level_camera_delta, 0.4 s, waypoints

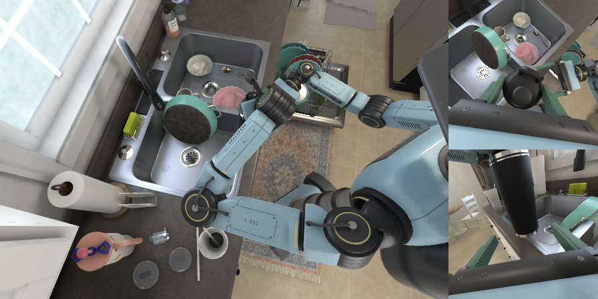R 152 810 440, -70 21 -68, -69 0 72, 110. L 73 653 372, -17 85 49, 95 0 32, 73. Camera 1833, -3 95 32, 100 3 0

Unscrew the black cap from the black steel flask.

R499502500501500500500 L516498516501507500490
